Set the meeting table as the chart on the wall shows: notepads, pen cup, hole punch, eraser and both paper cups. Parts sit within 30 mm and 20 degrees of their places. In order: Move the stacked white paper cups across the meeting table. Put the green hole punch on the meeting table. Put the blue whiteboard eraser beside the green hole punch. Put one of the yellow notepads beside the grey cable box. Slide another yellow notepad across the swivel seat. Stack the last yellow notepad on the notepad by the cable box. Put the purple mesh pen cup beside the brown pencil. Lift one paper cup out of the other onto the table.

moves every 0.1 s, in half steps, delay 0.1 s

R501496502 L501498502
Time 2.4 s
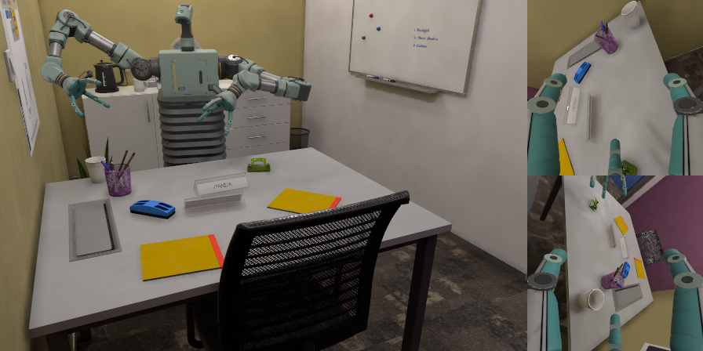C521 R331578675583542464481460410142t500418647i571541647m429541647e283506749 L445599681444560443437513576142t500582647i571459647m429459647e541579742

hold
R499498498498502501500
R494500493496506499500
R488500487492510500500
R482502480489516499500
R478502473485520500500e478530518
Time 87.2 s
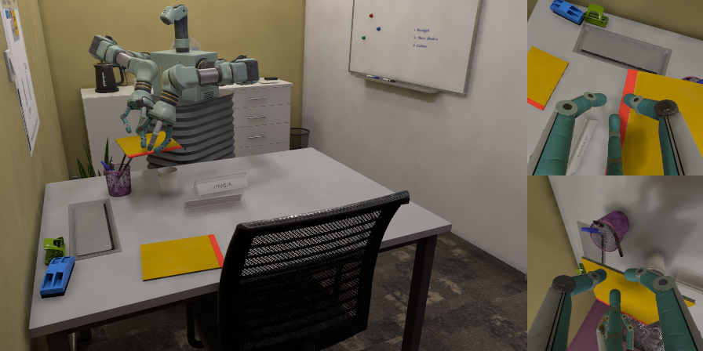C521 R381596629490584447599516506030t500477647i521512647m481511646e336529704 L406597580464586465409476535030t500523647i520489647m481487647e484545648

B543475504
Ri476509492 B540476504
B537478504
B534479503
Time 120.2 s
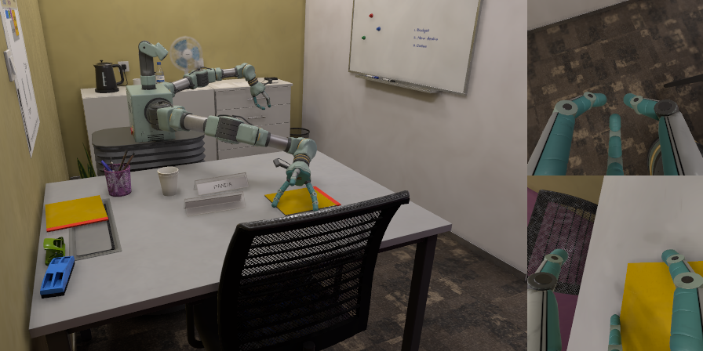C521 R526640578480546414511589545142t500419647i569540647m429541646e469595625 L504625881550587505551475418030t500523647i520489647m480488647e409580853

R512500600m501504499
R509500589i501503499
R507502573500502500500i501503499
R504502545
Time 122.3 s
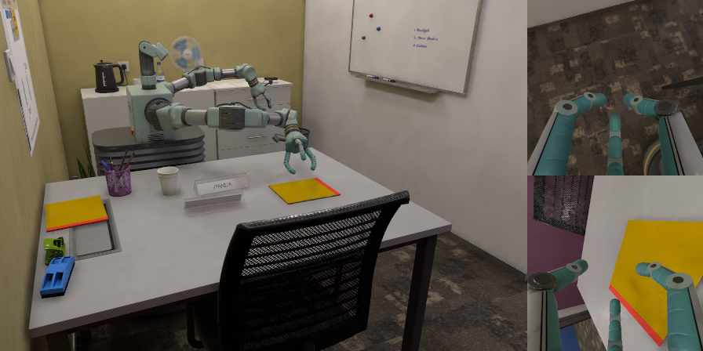C521 R538630631527557423501580560069t500451647i533519647m466520647e471585629 L505625874550586506554475420030t500523647i520489647m480488647e406579854

R527508607516460491500t500512500i489494500m511494500 L500498477500496500500e509490494
R523506608517460493500t500512500i490494500m511494500 L502496477500496500500
R518506607519460495500t500513500i495497500m505497500e511502518 L504496476500496500500
R514502608519460495500t500513500i496498500m505497500 L504496476500496500500
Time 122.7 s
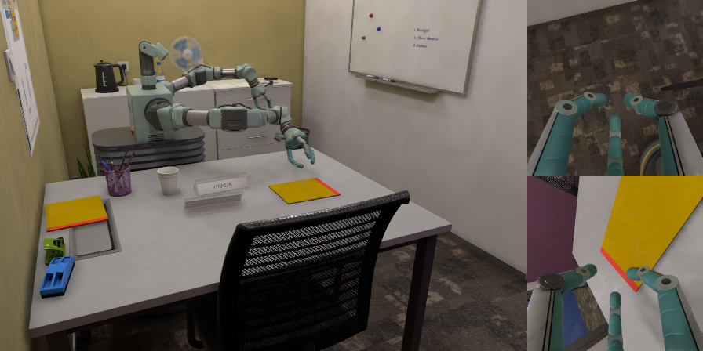C521 R543631649545562436491575566043t500463647i522513647m477514647e473586631 L505625870549587508556475421030t500523647i520489647m480488647e406577854

R511502609520460497500t500504499i497499499m503498499 L504498476500496500500
R507500610518460499500t500508497i487493495m513492495 L504498476500496500500
R505498611519460501500t500505500i500499500m501499500 L504496478500496500500
R503496611519460501500t500508498i493495497m508496497 L504498478500496500500
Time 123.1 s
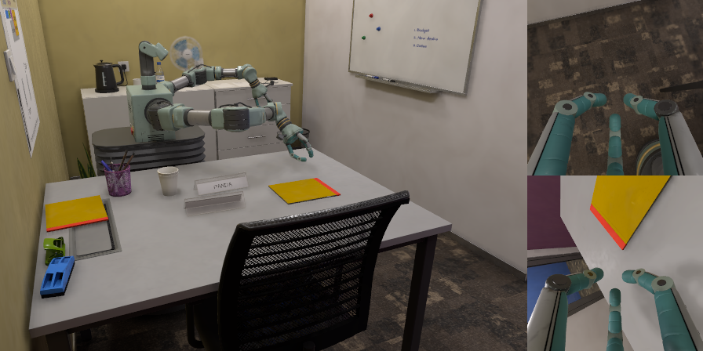C521 R546632669559568456475567570024t500474645i515509645m485509645e474586634 L507625866549587509558475423030t500523647i520489647m480488647e407576853

R501494612519460503500t500516493i484491490m516491490 L504496478500496500500
R497494613518460506500t500500501i504503502m495503502 L506498478500496500500
R497492613517460508500 L507496480500496500500
R495492613517460508500 L507498480500496500500
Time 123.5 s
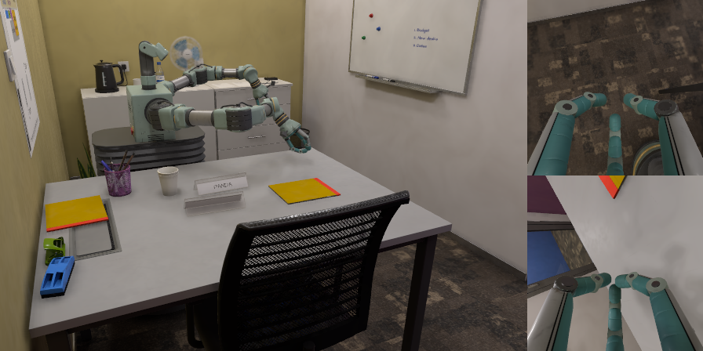C521 R546632690566573480456558568013t500482644i511506643m488507643e477587637 L508625862549587510560475424030t500523647i520489647m480488647e408575852

R493492614515460510500t500497501 L506498482500496500500
R489490615515460510500i502501500 L506498482500496500500
R488488617514460513500 L504498484
R486486618512460513500 L505498486499498498500
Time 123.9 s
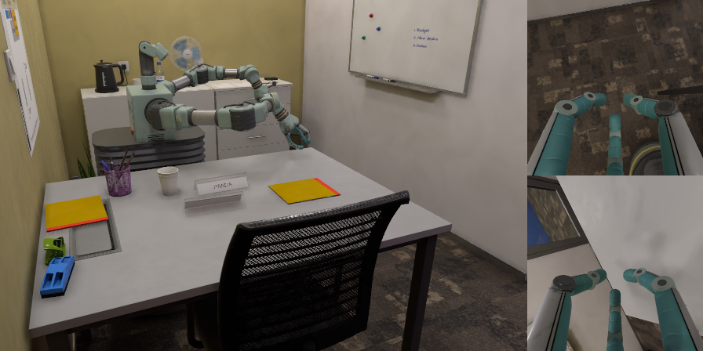C521 R545631714562578506434548558029t500477646i519511647m480511647e480588646 L510625859548587512562475426030t500523647i520489647m480488647e410575850

R485488620510458516500 L505498486499498498500
R483486621509458516500 L505498486500496500500
R483486621507460517500e519496578 L505498486
R481484621504460515500 L503496489
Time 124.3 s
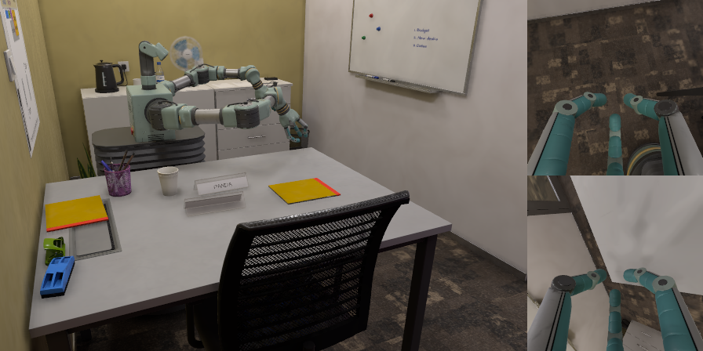C521 R542629736549583524417537541029t500477646i519511646m480511647e484587658 L511625857548587512564475427030t500523647i520489647m480488647e412575849

R481482621504460515500 L502496491500498500500
R479482622502460516500 L502496493
R479484613500464515500 L502498493
R480488594499470513500 L502498493
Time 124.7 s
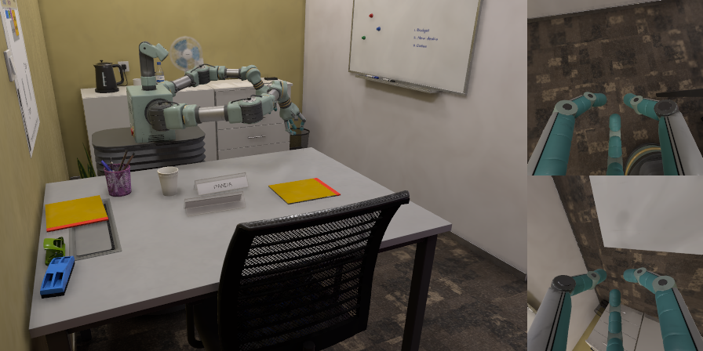C521 R538627759533587535406528520029t500477646i519511646m480511647e486586676 L512625855548587513564475428030t500523647i520489647m480488647e413575848

R483488569498478509500 L500498494
R489492538499486504500 L500496494
hold
hold
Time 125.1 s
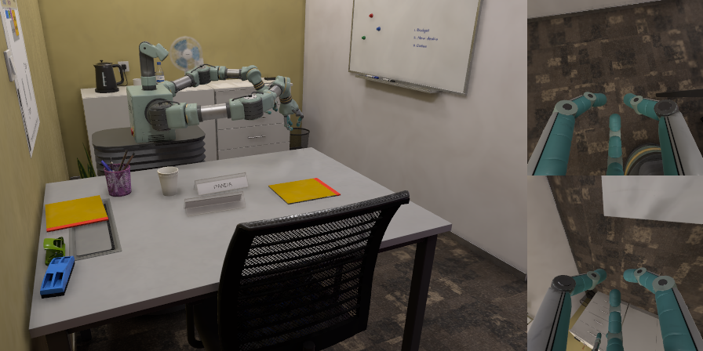C521 R536626768526589538403524509029t500477646i519511646m480511647e486586685 L513625855548587513564475428030t500523647i520489647m480488647e413575848

hold
hold
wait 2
R497498497
R498498494 L495496497
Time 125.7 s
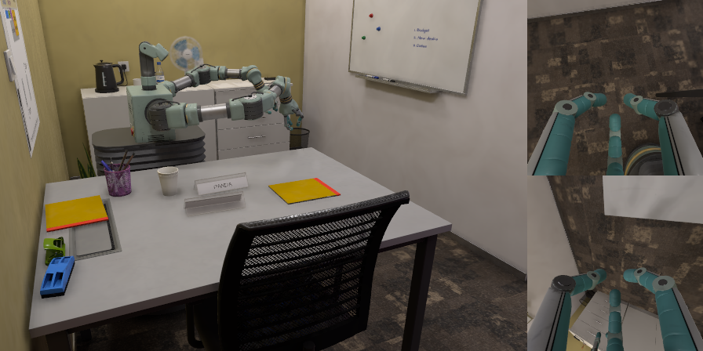C521 R536626768526589538403524509029t500477646i519511646m480511647e486586685 L513625855548587513564475428030t500523647i520489647m480488647e413575848

L495496497500498500500
hold
hold
hold
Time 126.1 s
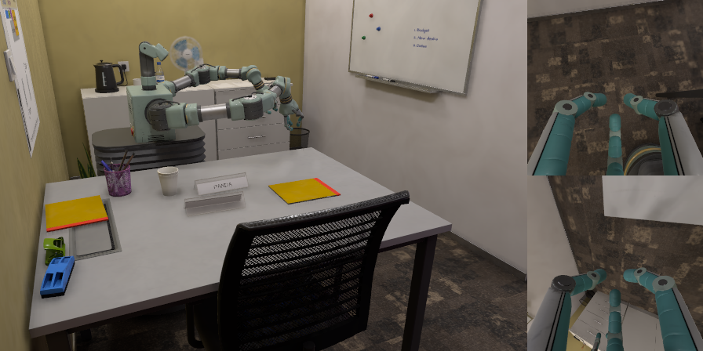C521 R536626768526589538403524509029t500477646i519511646m480511647e486586685 L512625855548587513565475428030t500523647i520489647m480488647e413574848

B500501498
B502502493
B504505486
L499498498 B506508478
B508510469
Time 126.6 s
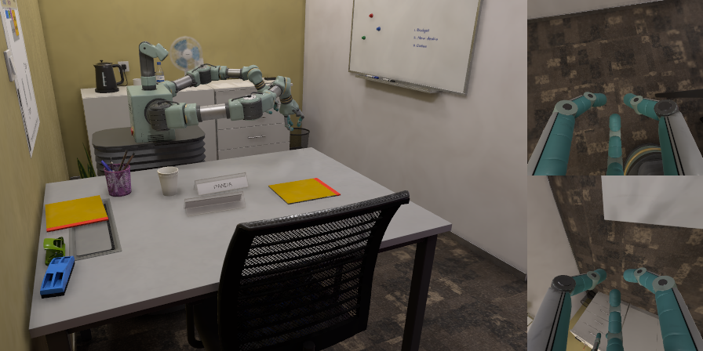C521 R537626765527589537404524511029t500477646i519511646m480511647e486586684 L515625853548587512564475427030t500523647i520489647m480488647e415574848

B511512461
B513515454
B515517448
B517519441
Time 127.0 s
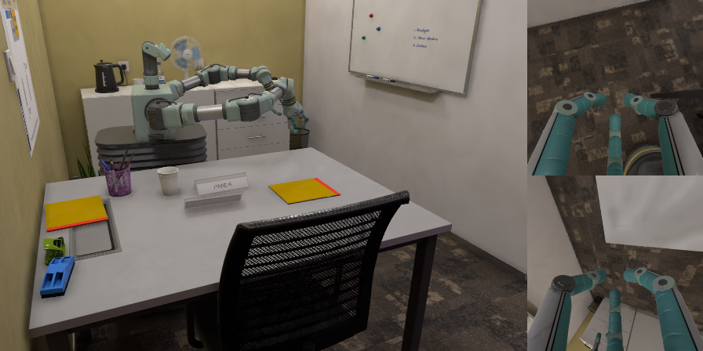C521 R543626751531589534406524523029t500477646i519511646m480511647e482586675 L532625841549587506554475420030t500523647i520489647m480488647e435574848

B519521436
B520523430
B521524425
B523525420
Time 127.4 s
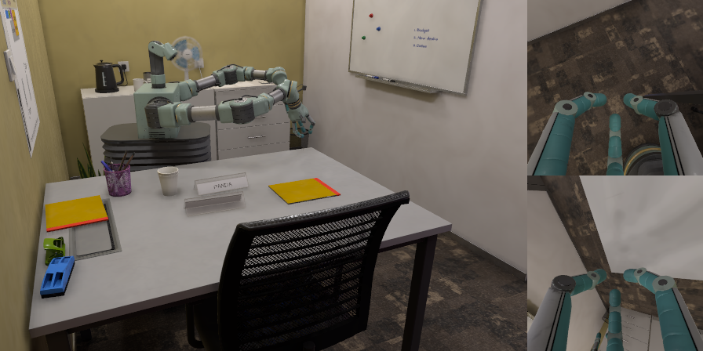C521 R549626732536589528410524537029t500477646i519511646m480511647e477586668 L552625822549587498541475412030t500523647i520489647m480488647e455574845

B524526417
B525527415
B526527413
B526528411
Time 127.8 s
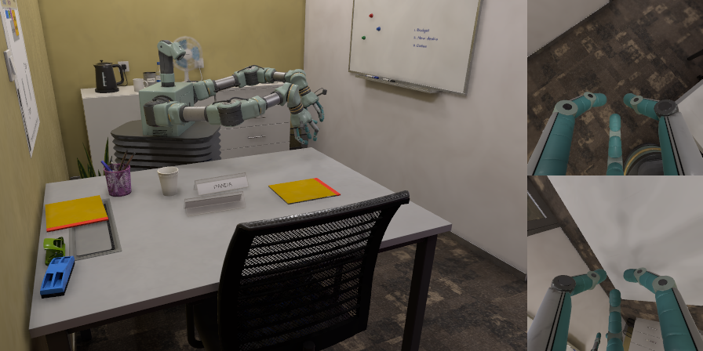C521 R551626703542589519421524557029t500477646i519511646m480511647e466586657 L575625790548587487519475405030t500523647i520489647m480488647e486574834

B526528410
B526528410
B526528411
B525527413
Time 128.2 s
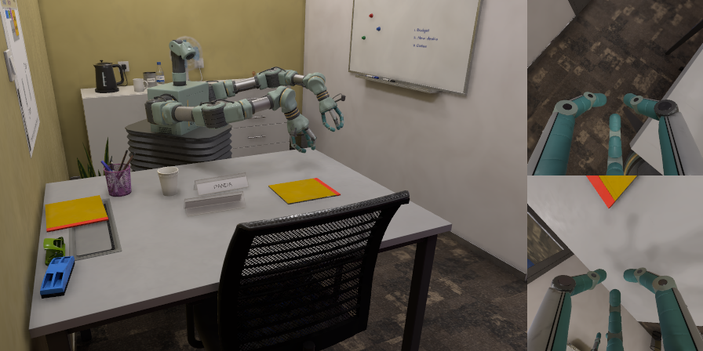C521 R546626672545589508438524575029t500477646i519511646m480511647e452586648 L590625750543587475495475403030t500523647i520489647m480488647e515574815

B525526415
B524526419
B523525422
B521523427
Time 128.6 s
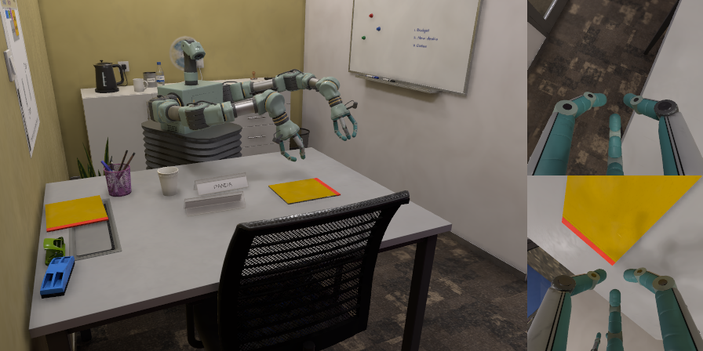C521 R534626643546589497458524587029t500477646i519511646m480511647e437586643 L596625709536587466472475407030t500523647i520489647m480488647e539574790

B520522431
B518520437
B516518443
B514516450
